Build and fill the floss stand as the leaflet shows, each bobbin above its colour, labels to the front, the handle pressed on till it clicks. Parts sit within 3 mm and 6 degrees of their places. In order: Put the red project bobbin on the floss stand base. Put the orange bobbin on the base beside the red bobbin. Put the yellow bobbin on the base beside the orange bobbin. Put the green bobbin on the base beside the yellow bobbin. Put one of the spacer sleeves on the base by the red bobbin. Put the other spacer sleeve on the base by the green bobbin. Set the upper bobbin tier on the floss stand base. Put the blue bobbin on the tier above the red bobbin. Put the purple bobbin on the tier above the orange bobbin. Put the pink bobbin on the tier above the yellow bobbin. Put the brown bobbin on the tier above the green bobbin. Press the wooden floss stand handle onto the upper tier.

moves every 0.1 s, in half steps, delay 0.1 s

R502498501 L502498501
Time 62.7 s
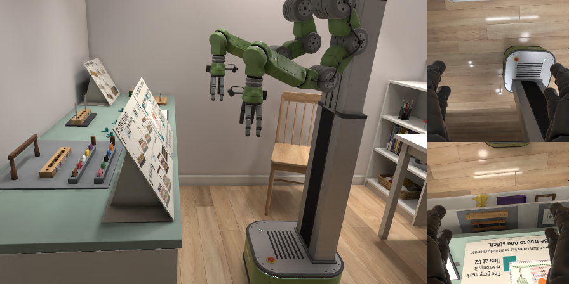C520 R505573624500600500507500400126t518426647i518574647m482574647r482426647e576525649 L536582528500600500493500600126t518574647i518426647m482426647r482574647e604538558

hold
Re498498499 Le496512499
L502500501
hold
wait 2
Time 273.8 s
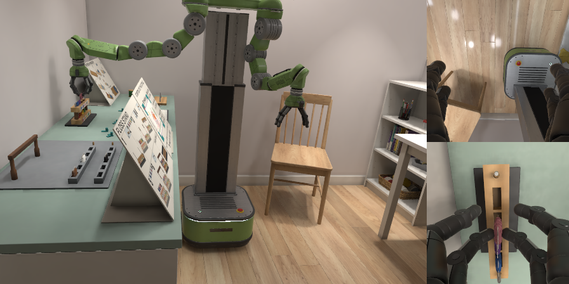C520 R324591676498599512599500515040t518472647i518528647m482512647r482488647e402531679 L603607639500600500401500486126t518574647i518426647m482426647r482574647e569566704

hold
hold
R500504500500500504500
R501510498499498506500
R504510497500498504500
R503506499
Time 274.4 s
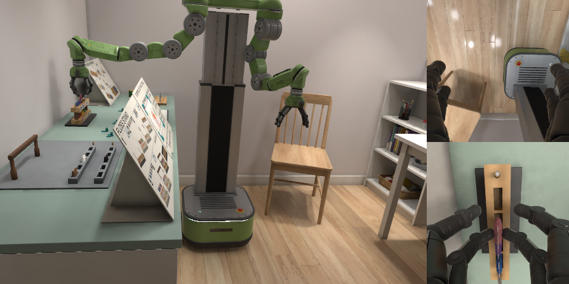C520 R324593676496599512599502516040t518472647i518528647m482512647r482488647e404534679 L603607639500600500401500486126t518574647i518426647m482426647r482574647e569566704

R503506499
R504506497
hold
hold
hold
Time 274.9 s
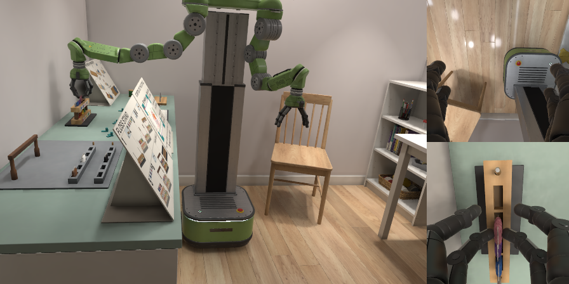C520 R324594675495599512599503516040t518472647i518528647m482512647r482488647e404534679 L603607639500600500401500486126t518574647i518426647m482426647r482574647e569566704

R502500501
R501504503
R502508505494500499500
R503512508489500499500
R502516510485500499500
R500514509483500498500
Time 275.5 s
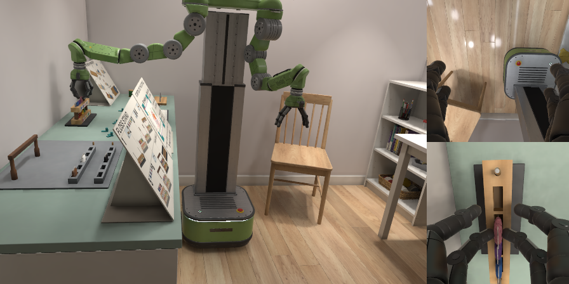C520 R324597676496600507599503516040t518472647i518528647m482512647r482488647e404536682 L603607639500600500401500486126t518574647i518426647m482426647r482574647e569566704

R499506506487500498500
hold
hold
hold
Rm500493498r500507498
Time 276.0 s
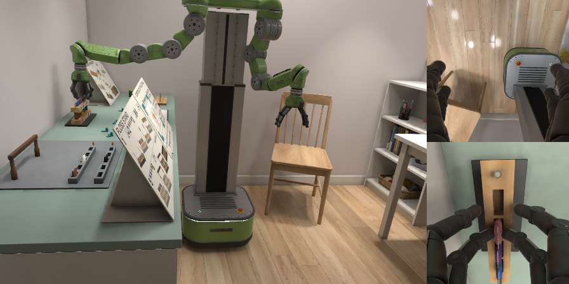C520 R324598676497600500599503516040t518472647i518528647m482512647r482488647e403536683 L603607639500600500401500486126t518574647i518426647m482426647r482574647e569566704

Rm500499500r500501500
Rt500499500i500501500m500501500r500499500
Rt500498500i500502500m500501500r500498500
Rt500497500i500503500m500502499r500498499
Rt500496500i500504500m500503499r500497499
Rm500508499r500493499
